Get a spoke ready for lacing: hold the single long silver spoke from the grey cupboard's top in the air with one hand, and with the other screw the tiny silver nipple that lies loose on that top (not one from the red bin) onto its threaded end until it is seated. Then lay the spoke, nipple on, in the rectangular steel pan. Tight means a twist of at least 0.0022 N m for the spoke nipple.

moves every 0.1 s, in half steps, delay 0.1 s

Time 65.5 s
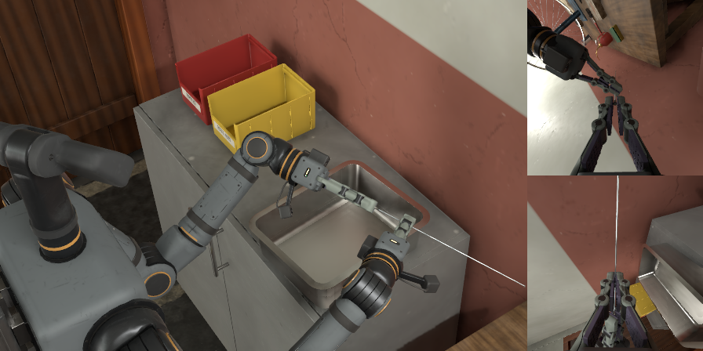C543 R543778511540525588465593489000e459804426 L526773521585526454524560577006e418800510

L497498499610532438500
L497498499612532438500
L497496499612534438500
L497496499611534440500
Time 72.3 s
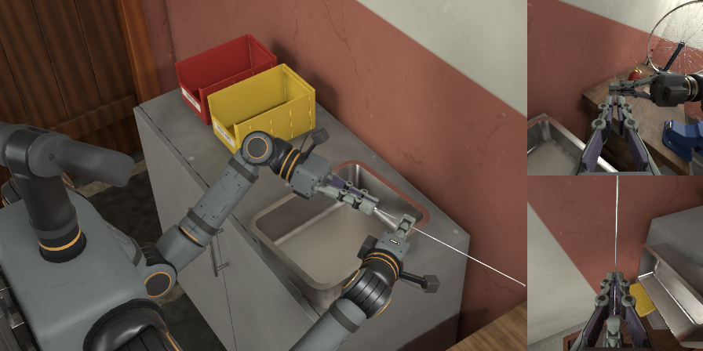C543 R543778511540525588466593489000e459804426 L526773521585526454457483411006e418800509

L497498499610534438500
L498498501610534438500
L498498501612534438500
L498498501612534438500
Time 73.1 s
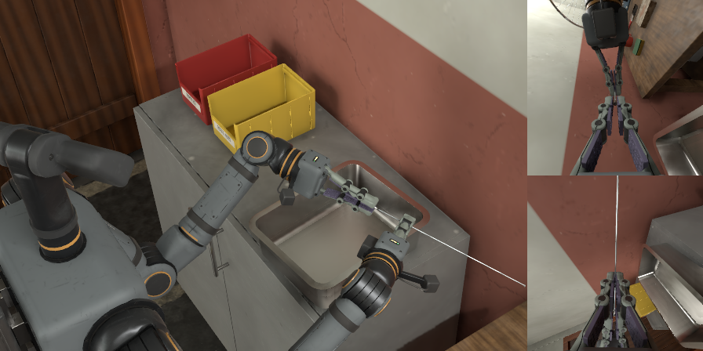C543 R543778511540525588465593489000e459804426 L526773521585526454475596508006e418799509

L498498501610534438500
L498496501612534438500
L497496499612534438500
L497496499610532438500
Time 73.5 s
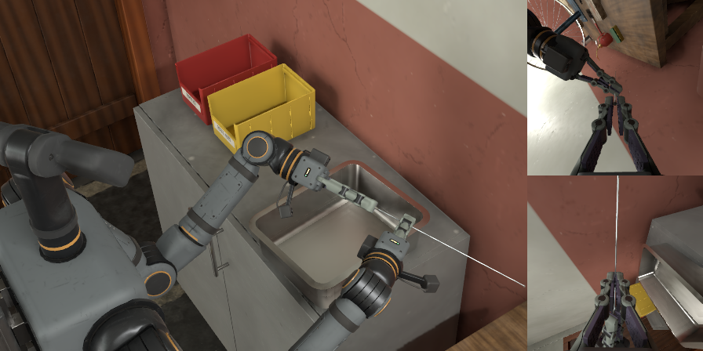C543 R543778512540525588465593489000e459804426 L526773522585526454524559577006e418799510

L499498498610532438500
L499498498610534438500
L497498499612534438500
L497498499610534438500
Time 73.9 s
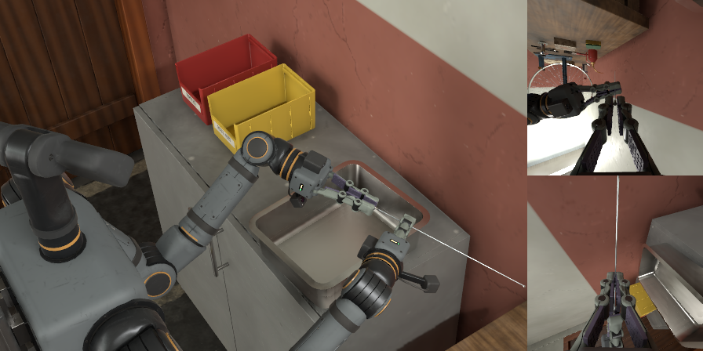C543 R543778511540525588465593489000e459804426 L526773521585526454550492587006e418799509

L497496499610534438500
L497496499610534438500
L499496498612534438500
L497498499612534438500
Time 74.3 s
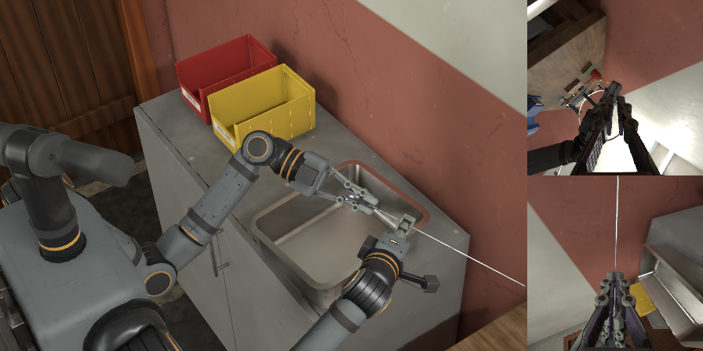C543 R543778511540525588465593489000e459804425 L526773521585526454547423543006e419799510

L497498499610534438500
L497498499610534438500
L497498499610534438500
L497498499589528450500
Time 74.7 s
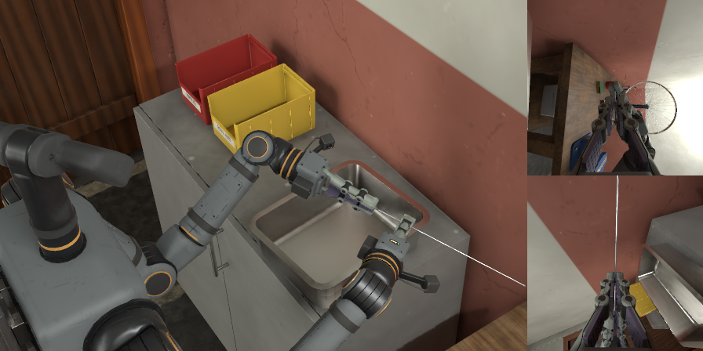C543 R543778511540525588465593489000e459804425 L526773521585526454513406470006e419799510

L497498499550516470500
hold
hold
hold
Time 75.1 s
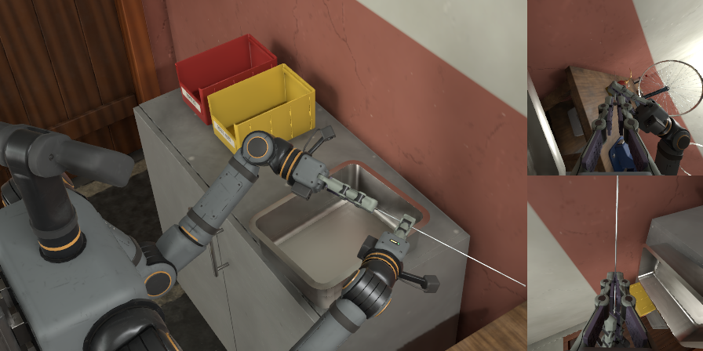C543 R543778511540525588466593489000e459804425 L526773521585526454493419442006e418799510

L497498499500500500507
hold
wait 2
L499498498495498503500
L499498498462488522500
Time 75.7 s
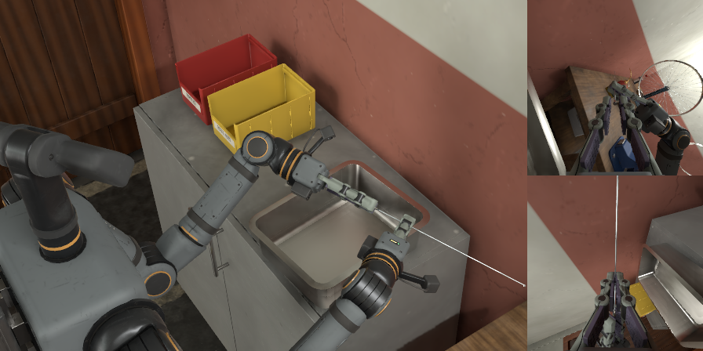C543 R543778511540525588466593489000e459804425 L526773522585526454493419441013e418799510

L499498498423476542500
L497496499398468556500
L497498499390466562500
L497498499390466562500
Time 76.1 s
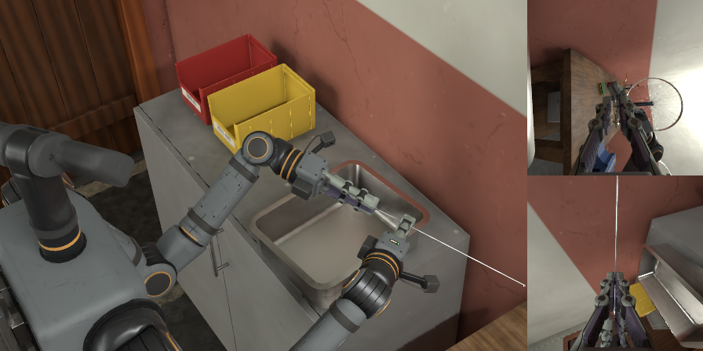C543 R543778511540525588465593489000e459804425 L526773521585526454522403487013e418800509

L497498499390466562500
L497498499390466562500
L497498499390466562500
L497498499390466562500
